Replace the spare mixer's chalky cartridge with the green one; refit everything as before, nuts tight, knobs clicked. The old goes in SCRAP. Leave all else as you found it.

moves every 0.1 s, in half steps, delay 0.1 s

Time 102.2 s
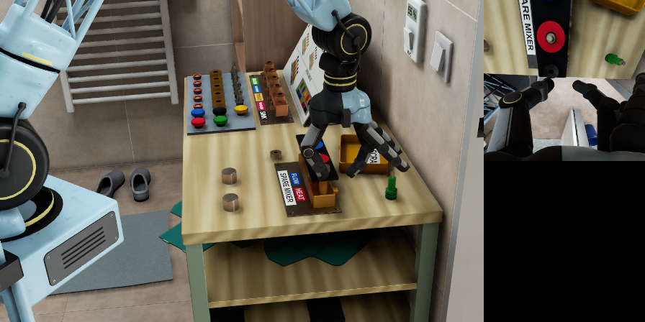C528 R537654518499600501600501506033t500470676i530625657m500526678r470622659e466499484

R464500550t500501500
R473502560
R464500557t500499500m500496499
R501498535m500492499
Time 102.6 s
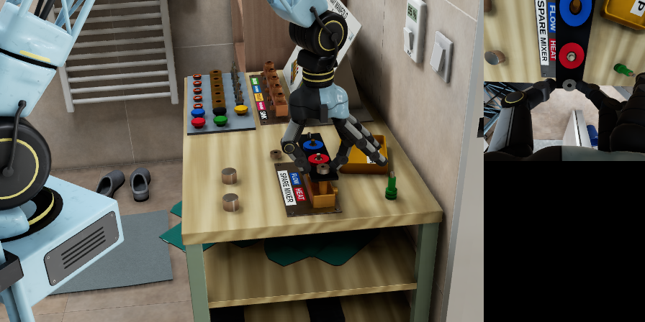C528 R528654526500600500600500506037t500472676i530625657m500533679r470622659e461497488

R552500504m500490498
R562502469m500497500
R536502448m500500499
R529498440m500501500
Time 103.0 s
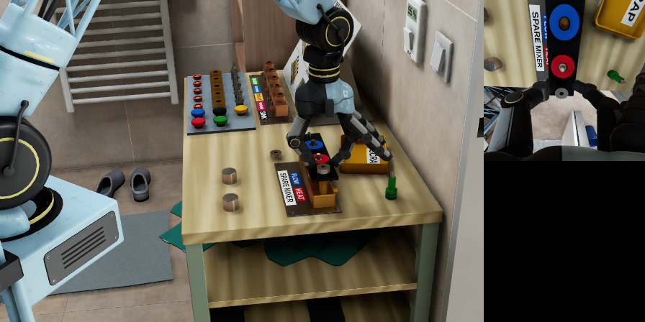C528 R534654528500600500600500506030t500472676i530625657m500525678r470622659e464500490

R537498442t500504499m500501500
R499500465t500507498
R448498496t500508498
R438498531t500503499
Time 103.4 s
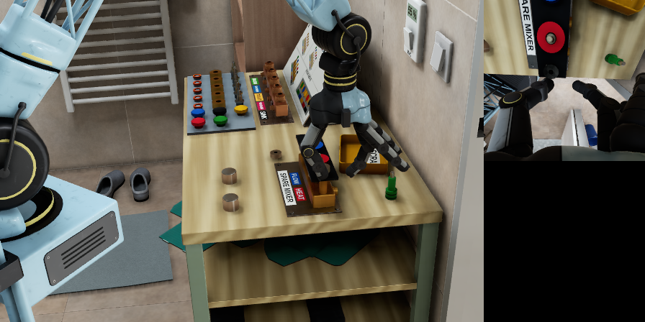C528 R537654518499600501600501506033t500469676i530625657m500526678r470622659e466499484

R464500550
R474502558t500499500
R464500557
R501498535m500492498
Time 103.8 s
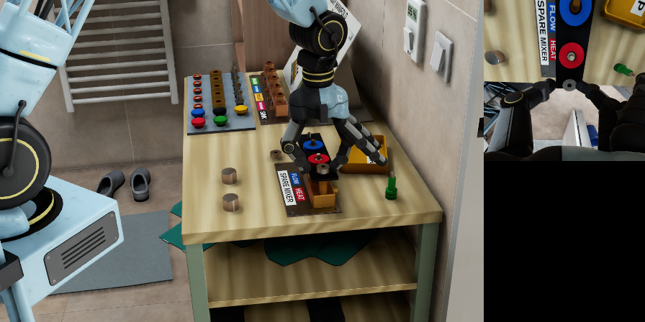C528 R528654526500600500600500506037t500472675i530625657m500533679r470622659e461497488

R552500504m500490498
R562502469m500497499
R536502450m500500501e525502469
R527498440m500501500
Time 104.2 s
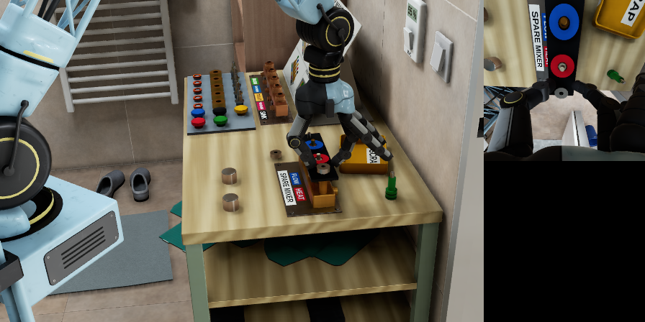C528 R534654528500600500600500506030t500471676i530625657m500525678r470622659e464500490

R537498442t500504500
R499500465t500507499m500501500
R447498498t500508499
R438498531t500503499
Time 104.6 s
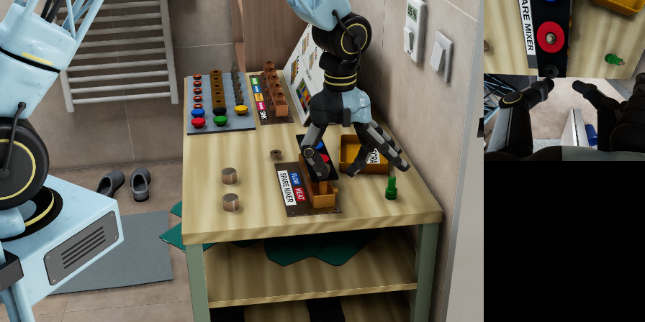C528 R537654518499600501600501506033t500470676i530625657m500526678r470623659e467499484

R464500552t500501500
R471502560t500499500
R464500557m500496499
R501500535m500491498
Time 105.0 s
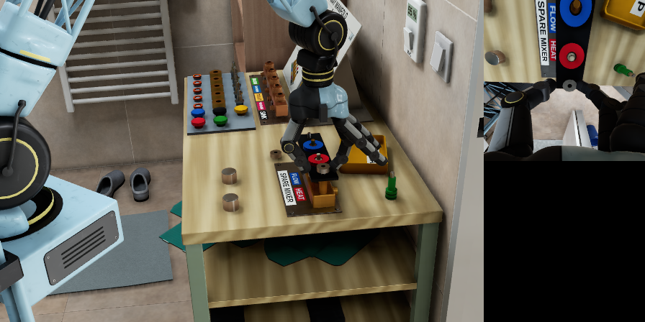C528 R528654526500600500600500506037t500473676i530625657m500533679r470623659e461497488

R554500505m500490498
R562502469m500497499
R535500447
R527498440m500501500
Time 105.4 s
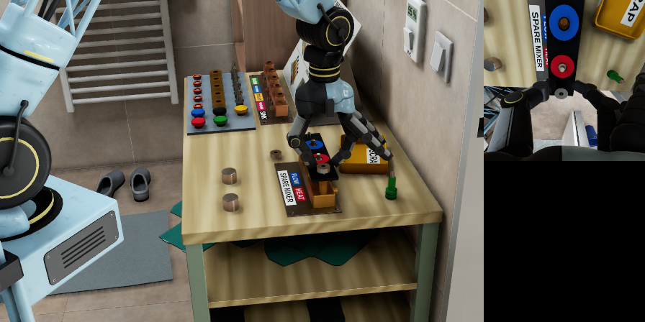C528 R534654528500600500600500506030t500472676i530625657m500525678r470623659e465500489

R537500442
R501500466t500507499m500501501
R448498496t500507499
R439498529t500502499
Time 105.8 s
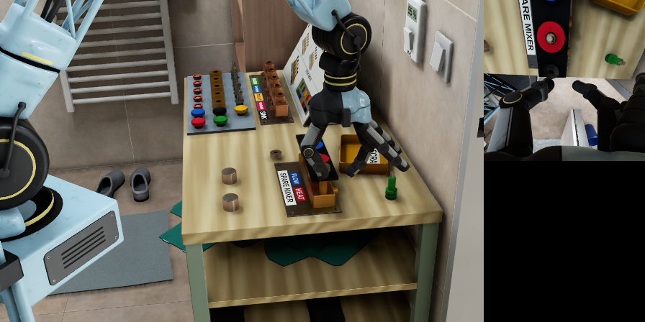C528 R537654518499600501600501506032t500470676i530625657m500526678r470623659e466499484

R464500552
R473502560t500499500
R462500556m500496499
R489500532m500492498
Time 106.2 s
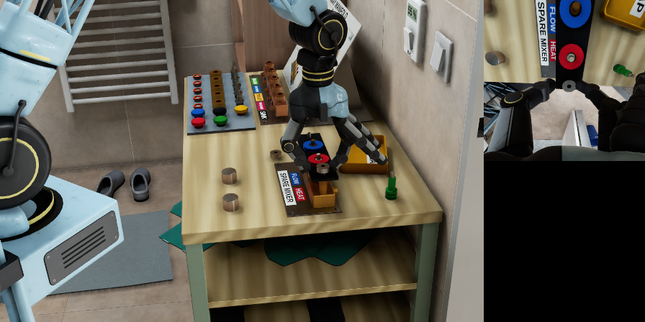C528 R528654526500600501600500506037t500472675i530625657m500533680r470623659e461497488

R533500505m500493498
R545500480m500498499
R524500467
R507498468m500501500
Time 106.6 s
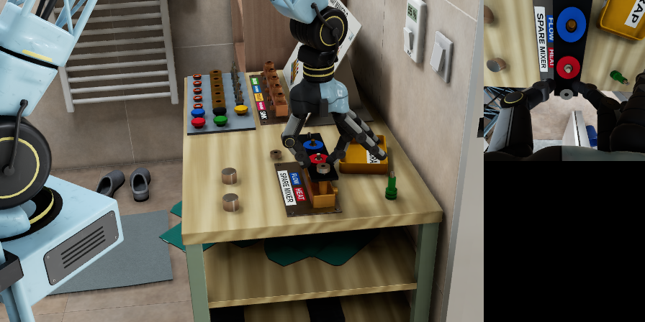C528 R531654529500600500600500506030t500472676i530625657m500525678r470623659e463499490

R504498480m500501501
R502500490
hold
hold
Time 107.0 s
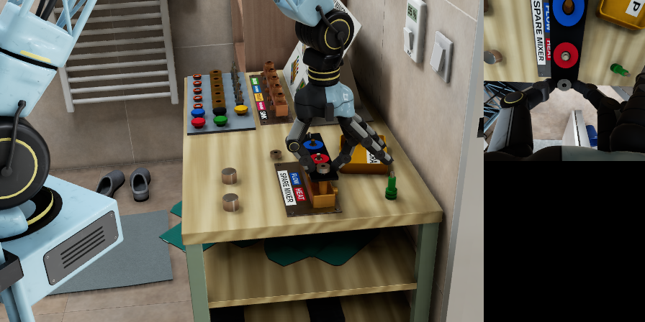C528 R532654524500600501600500506031t500472676i530625657m500526678r470623659e463498487

hold
Rt500503500m500496500r500502498
Rt500505500m500494500
hold
Rt500501500m500497499
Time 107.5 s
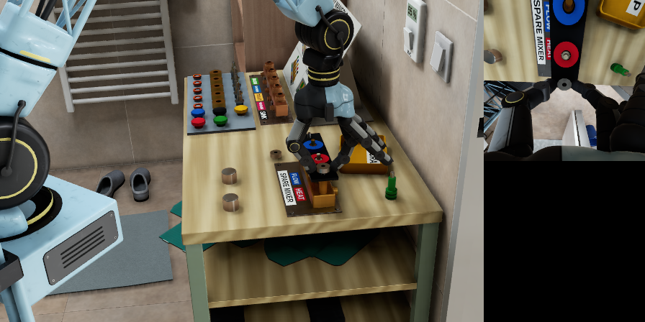C528 R532654524500600500600500506025t500474676i530625657m500523678r470622659e463498487

Rt500504498i500497502m500492497r500501499
Rt500508497i500493506m500486495r500497502
R500498500t500511496i500493506m500483493r500493505
R500496500i500492506r500492506
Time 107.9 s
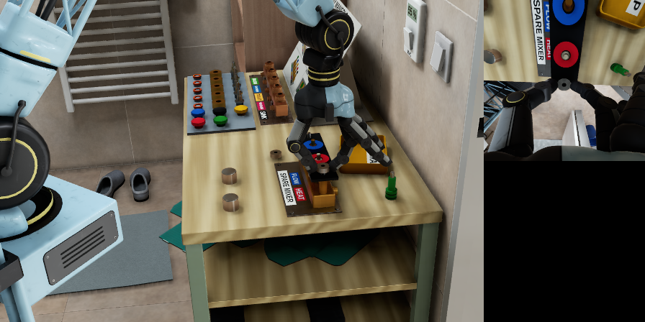C528 R532654524500600500600500506021t500476675i530621660m500520678r470618663e463498487

R500494500t500511497i500492506m500483494r500495504
R500494500i500492506m500484494r500498501
Ri500492505
Ri500492505r500499500
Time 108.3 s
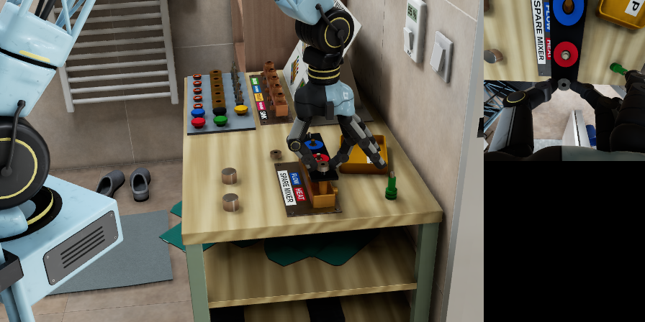C528 R532653524500600500600500506021t500476675i530612667m500520677r470609670e463498487

Ri500492505r500495503
Rt500511496i500492505r500493504
R500496500i500492504r500493504
R500486500i500493503
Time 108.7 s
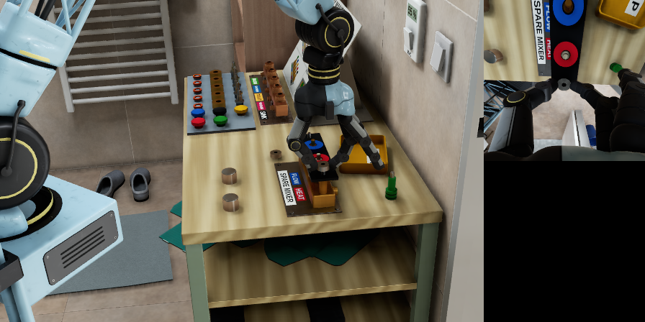C528 R532653524500600500600500506020t500476676i530602673m500520677r470604672e463498487

R503474499500504500500i500495502r500496502
R513476499500520500500i500496502r500496502
R528486501500542500500
R546500504499570502500
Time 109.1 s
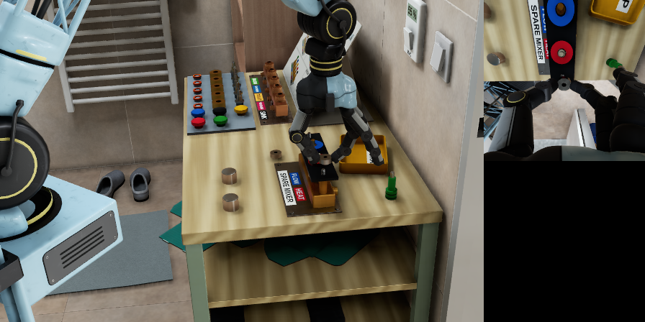C528 R534648524500600501600500497020t500476675i530596676m500520677r470599675e461496486

R559510503499592502500
R566538503500602500500e536546549
R566568503501602498500
R559590503501590498500r500498500
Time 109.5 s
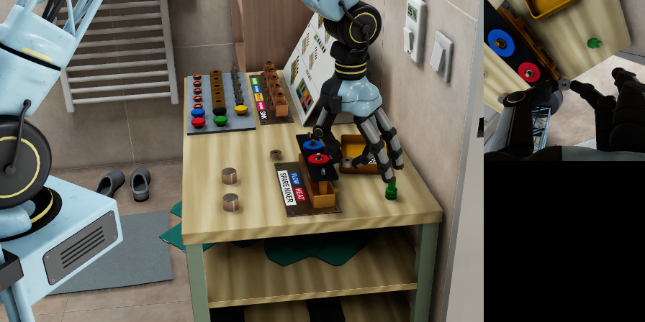C528 R546653525499600500577501436020t500476675i530594676m500520677r470598675e465502494

R547596502500572500500
R528582501501542498500
R511562500501518498500r500498501
R500534500
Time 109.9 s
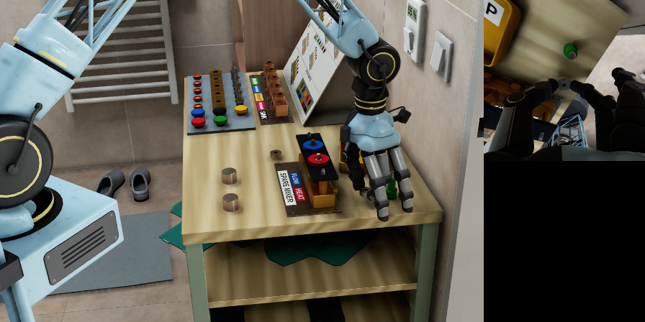C528 R554671525500600500543500410020t500476675i530594676m500520677r470596675e476517505

R500518500
R500508500
hold
hold
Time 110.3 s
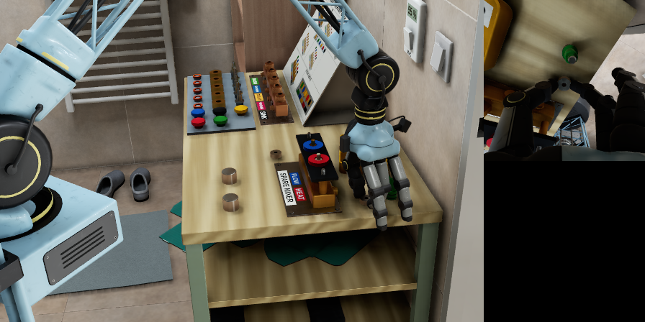C528 R554675525500600500542500409020t500476675i530594676m500520677r470594676e478520506

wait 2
Rt500506498m500492497
Rt500499500m500499500
R500502500m500501500
Rt500499500
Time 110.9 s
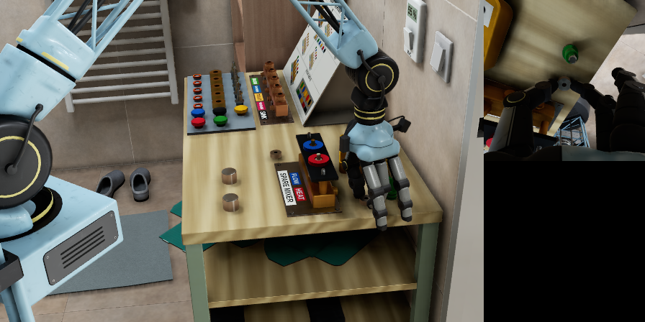C528 R554675525500600501542500409022t500476675i530594676m500521678r470594677e478520506

Rt500499500m500501500
Rt500498500
R500500500t500494500i500502499m500505500r500502499
R500496500t500489500i500515492m500511500r500515492
R500482500t500485500i500517491m500516500r500520489
R497462501500498500500t500489500i500520488r500522486
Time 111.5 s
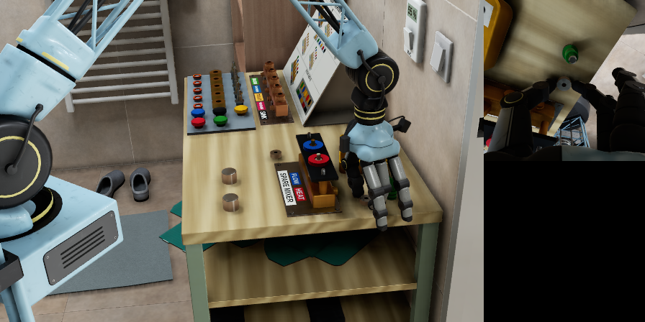C528 R554675525500600501542500409032t500471676i530597675m500526678r470597675e478520506

R488436508500486500500t500494500i500516489m500506500r500517488
R479416520500470500500t500499500i500513490r500512491
R466408531498452499500i500509493r500507494
R458412535498440499500r500503497
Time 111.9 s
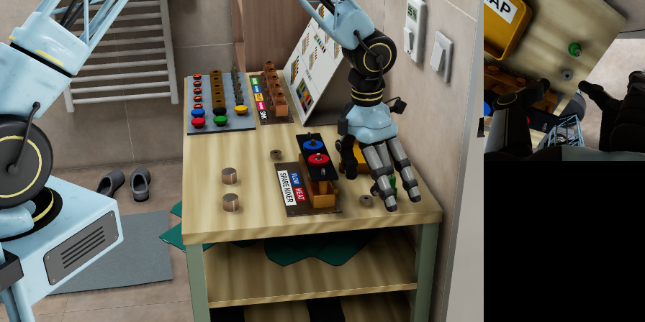C528 R552663527500600501551501414054t500461676i530619662m500537678r470621660e472513503

R465432529500450500500r500501499
R480456518499470502500i500501499r500505496
R490478509499484502500r500505496
R495488507499492502500
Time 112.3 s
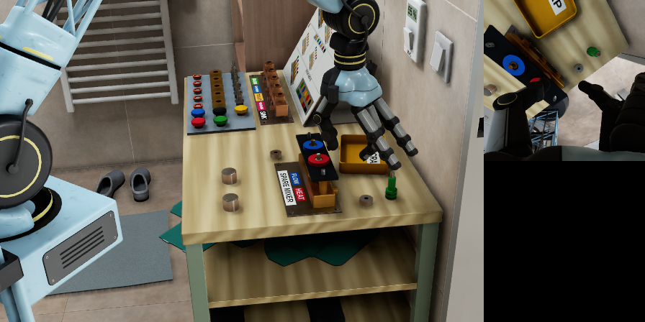C528 R545649532501600500577500436053t500461676i530624658m500537678r470622660e463504499

R497494501
hold
R500500500
hold
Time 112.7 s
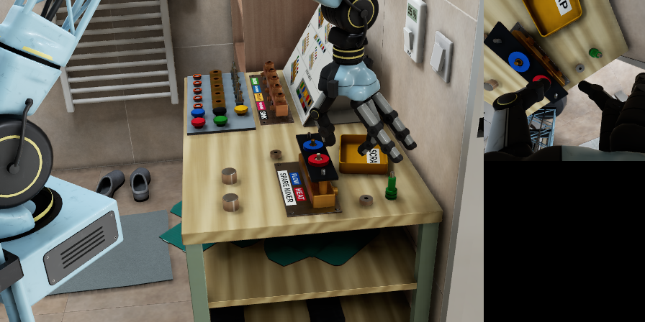C528 R545647533500600500579500439053t500461676i530624657m500537678r470624658e463503498

hold
hold
Rt500497501i500499501m500502501r500500499
Rt500484505i500491507m500515504r500492506
Rt500465505i500479515m500529504r500481513
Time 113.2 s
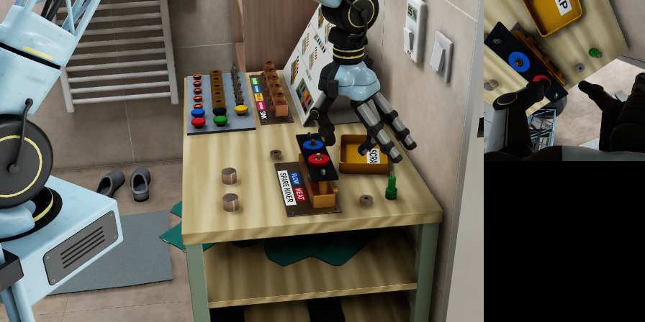C528 R545647533500600500579500439055t500460676i530624657m500538678r470622660e463503498

Rt500452500i500470518m500544500r500475515
Rt500463497i500474514m500540496r500480510
Rt500477496m500527496
Rt500487496
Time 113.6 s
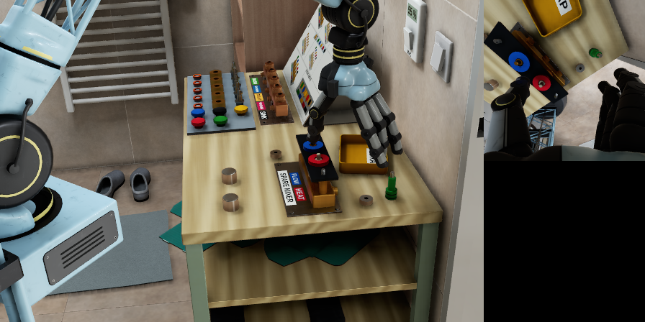C528 R545647533500600500579500439143t500417679i530595676m500583680r470593679e463503498

Rr500499499
Ri500499501
R496500505500492500500t500501499i500495501m500496500r500496500
R487500512500480500500t500506500i500491501m500493500r500493501
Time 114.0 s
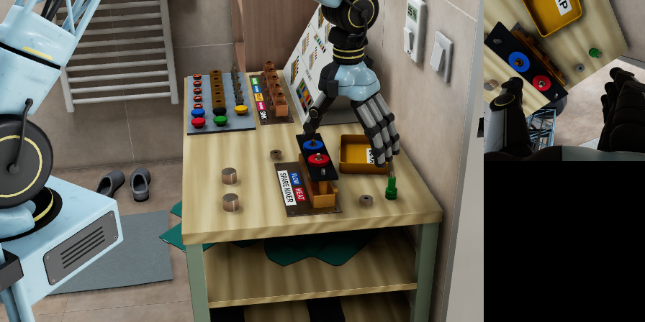C528 R545647533500600500579500439152t500408676i530591678m500591678r470590678e463503498

R474506522500464500500t500509500i500489500m500490500r500490500
R460516534500448500500t500510500i500489500m500490500r500489500
R456528540500436500500t500510499i500489499m500490499r500489499
R453540541500432500500t500508500i500489500m500490500r500490500
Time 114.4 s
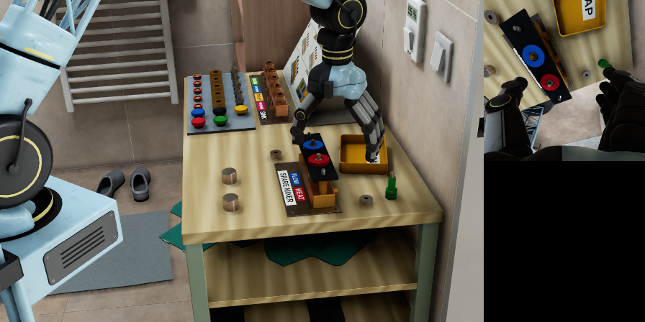C528 R539649538500600500594500465137t500418677i530578678m500578679r470578678e462502498

R457542536500440500500t500507500i500489500m500490500r500490500
R467536528502454501500t500506500i500489500m500489500r500489500
R480526518502472501500t500507499i500489500m500489500r500488500
R493516506t500508499i500489500m500489500r500489500
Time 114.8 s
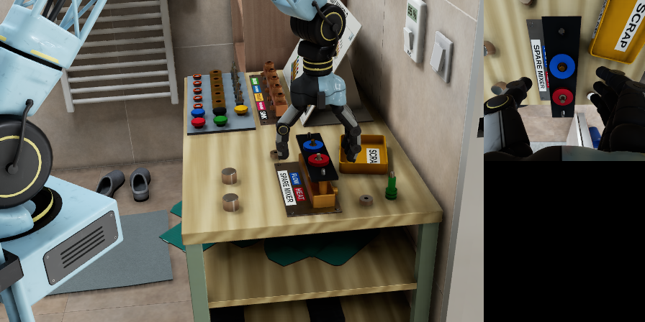C528 R531657545500600500600500504116t500426677i530564678m500566678r470566678e464504499

R499510502500498500500t500508499i500488500m500489500r500489500
R500506500t500509500i500488500m500489500r500489500
Rt500509500i500488500m500489500r500488500
Rt500510500i500495500m500489500r500489500
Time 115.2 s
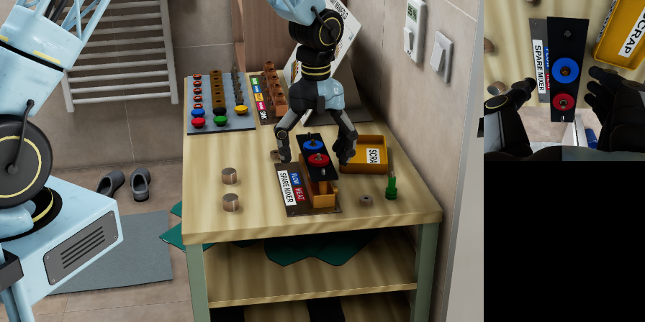C528 R530659546500600500600500507095t500435676i530551678m500553678r470553678e465505500

Rt500511500i500495500m500495500r500495500
Rt500511500i500497500m500495500r500496500
Rt500510500
Rt500500499i500499500m500499500r500499500
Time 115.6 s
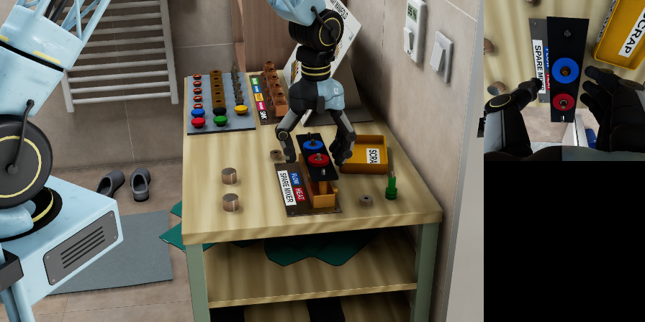C528 R530659546500600500600500506076t500446676i530545678m500545678r470545678e465505500

Rt500503500i500497500m500497500r500497500
Ri500499500m500499500r500499500
Rt500506500i500496500m500496500r500496500
Rt500509500i500494500m500493500r500493500
Rt500511500i500490500m500490500r500490500
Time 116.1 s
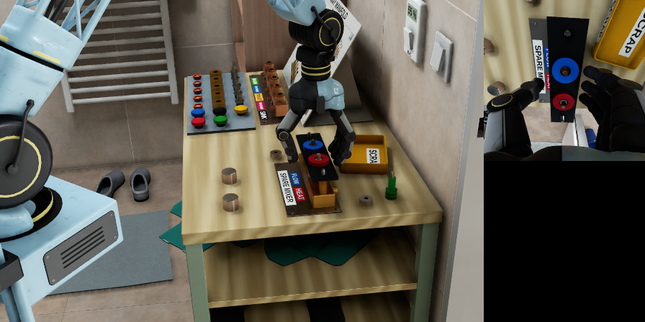C528 R530659546500600500600500506070t500450676i530543678m500543678r470543678e465505500

Rt500512500i500495500m500495500r500495500
Rt500511500i500495500m500494500r500495500
Rt500501500i500499500m500499500r500499500
R500498500t500504499i500496499m500495499r500495499
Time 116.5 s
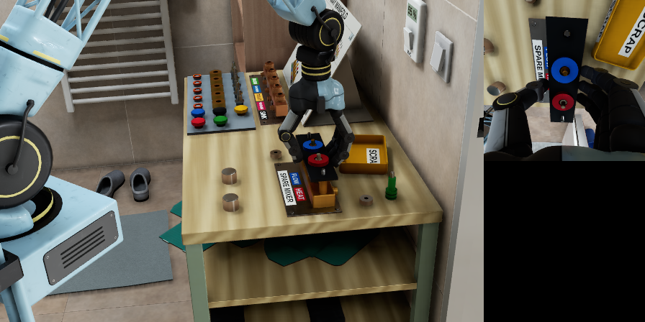C528 R530659546500600500600500506053t500460676i530536678m500536679r470536679e465505500

R500496500t500510497i500492498m500492498r500492498
R500494500t500515496i500491498m500490498r500491498
R498488499m500491498
R498482499t500515497i500491498m500490498r500491498
R500476500
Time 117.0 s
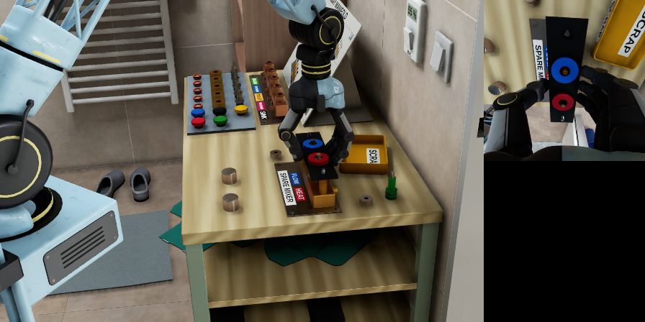C528 R530658546500600500600500506051t500461676i530535678m500535678r470535678e465505500

R498468499t500514497
R498460499
R486462498
R470468499
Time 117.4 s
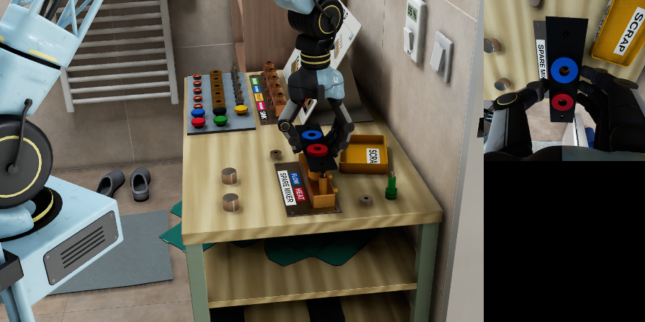C528 R530652546500600500600500506051t500461676i530535678m500535678r470535678e462502498

R446482495
R427492494
R410510493
R401526494
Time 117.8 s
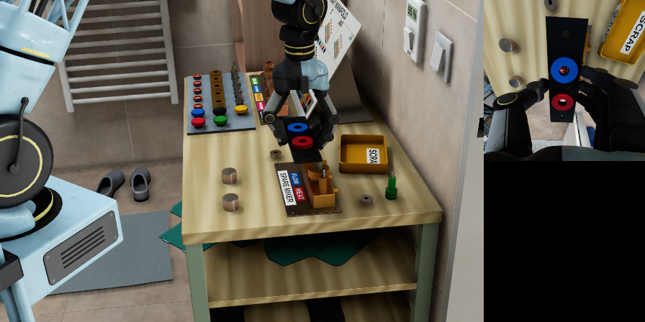C528 R520648545500600500600500506051t500461676i530535678m500535678r470535678e455497495

R395546494
R397558493
R402566492
R412566492
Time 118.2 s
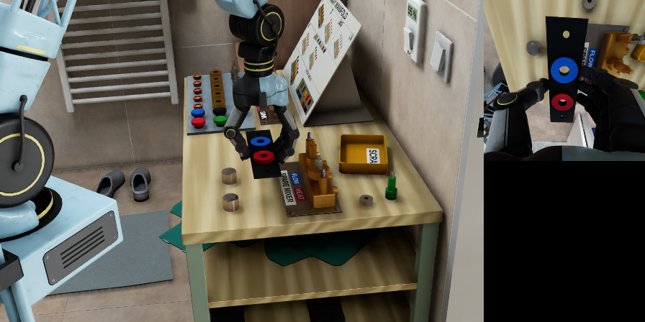C528 R499656544500600500600500506051t500461676i530535678m500535678r470535678e447494497

R429558495
R451542497
R473526498
R487516499
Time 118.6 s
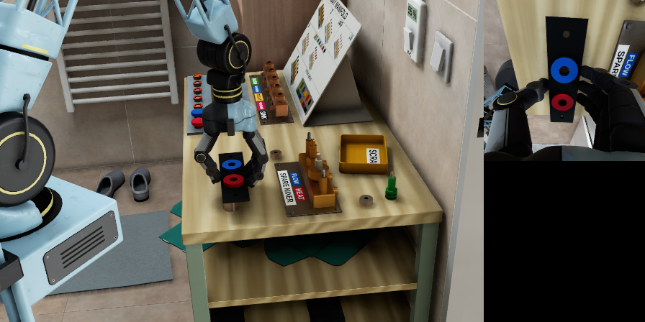C528 R484668543500600500600500506051t500461676i530535678m500535678r470535678e446497503

R498510499
R500506500
hold
hold
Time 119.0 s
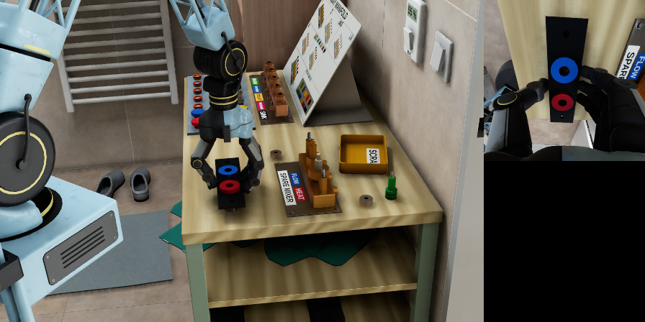C528 R483671543500600500600500506051t500461676i530535678m500535678r470535678e447498505

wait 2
Rt500507498i500496499m500495499r500495499
Rt500501500i500499500m500499500r500499500
Rt500499500i500501500m500501500r500501500
hold
Rt500499500i500501500m500501500r500501500
Ri500501500m500501500r500502500
Rt500495500i500506500m500506500r500506500
R500496500t500491500i500510500m500510500r500510500
R500478500t500488500i500512500m500512500r500512500
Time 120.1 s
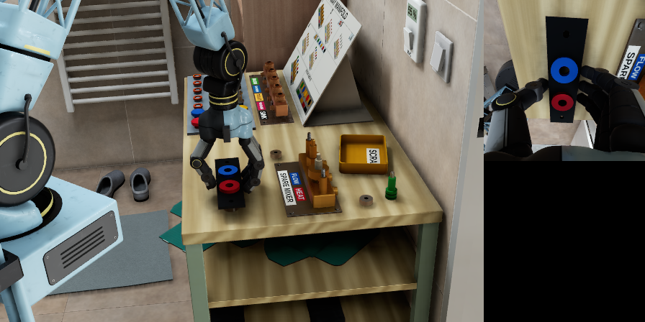C528 R483671543500600500600500506059t500457676i530539678m500539678r470539678e447498505

R503456499500502500500i500510500m500511500r500510500
R519428497500512500500t500495500e474464453
R539412494500526500500m500503500
R566410492500542500500i500502500
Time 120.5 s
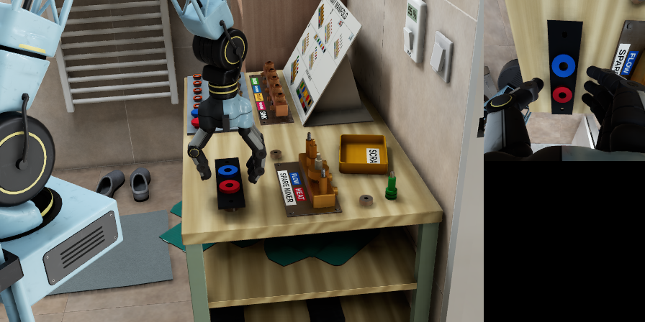C528 R484663543500600500600500503079t500447676i530549678m500550678r470550678e443493499

R578426493500552500500
R569456494500546500500
R550482494500532500500
R528496496500520500500
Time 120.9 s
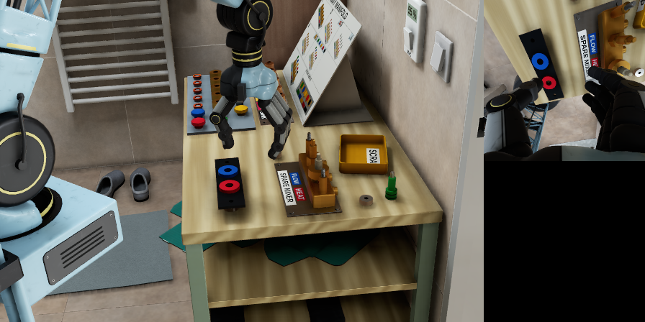C528 R498647541500600501596500472080t500447676i530551678m500551678r470551678e440489493

R517500500500512500500
R507500499
R503500499
hold
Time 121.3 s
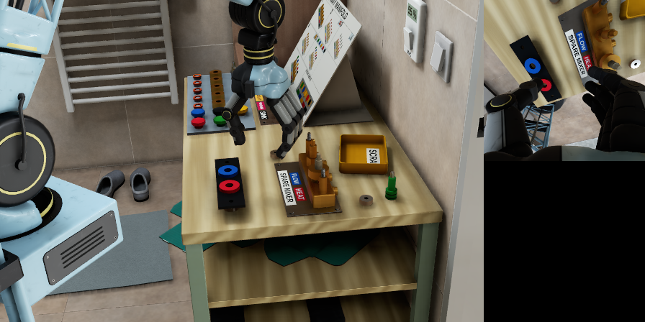C528 R502647541500600501592501462080t500447676i530551678m500551678r470551678e441490494

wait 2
R500500500t500497501i500504501m500502500r500504501
Rt500488503i500517501m500512502r500517501
Rt500477504i500543497m500526502r500548495
Rt500468501i500557488m500534500r500561485
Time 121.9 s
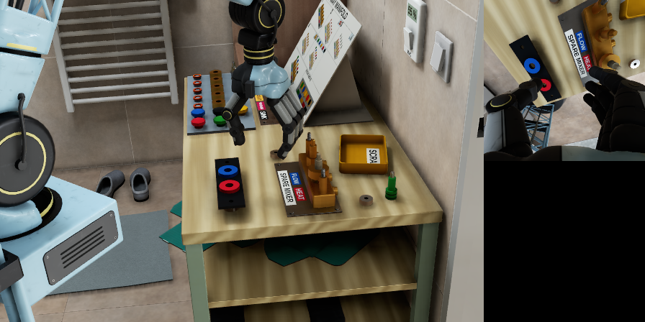C528 R502647540500600501593500462086t500444677i530555679m500553679r470555679e441490494

Rt500471498i500555479m500529498r500555479
Rt500480496i500531484m500517497r500529484
Rt500489497i500517488r500515489
Ri500508493
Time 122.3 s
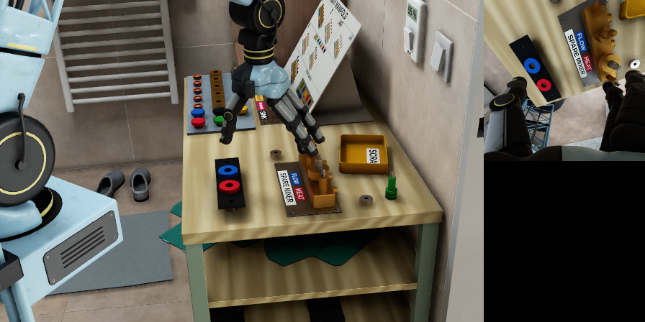C528 R502647540500600501593500462152t500412678i530617663m500589679r470619662e441490494

Rt500497499
R509500499500504500500t500503500m500497500
R527500498500510500500t500507500m500493500
R552506495500518500500t500510500m500490500
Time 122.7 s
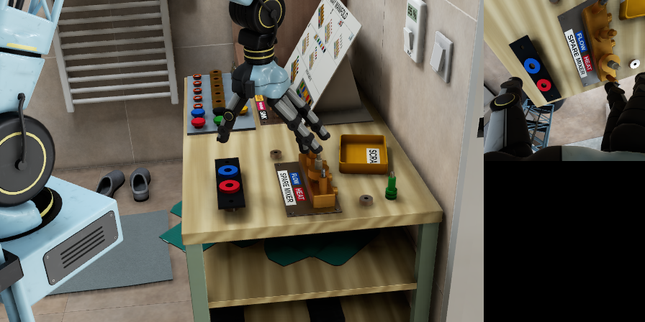C528 R502647540500600501592500461152t500408676i530624657m500590678r470624657e441490494

R575518492500528500500t500511500m500489500
R591536489500534500500t500510500m500490500
R595556489500534500500t500508500m500489500
R585560492500530500500t500506499m500489499
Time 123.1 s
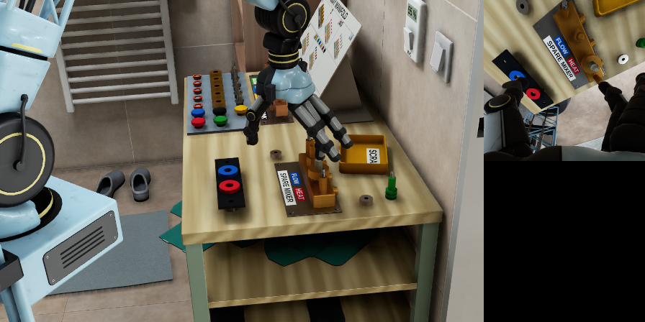C528 R516651539500600501584500446133t500420677i530625657m500577678r470625657e449496498

R563552493501524498500t500506499m500489500
R538536496501514498500t500506499m500489500
R516524498t500507499m500489500
R504514500t500508500m500488500
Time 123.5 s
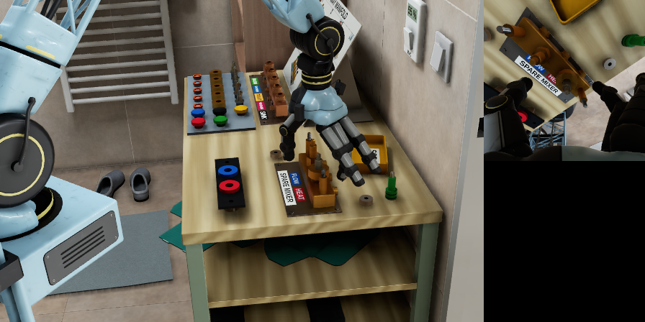C528 R530661537499600500573501432113t500428676i530625657m500564678r470625657e461505505

Rt500509500m500488500
R498502499t500509500m500488500
Rt500509500m500488500
R500500500t500509500m500488500
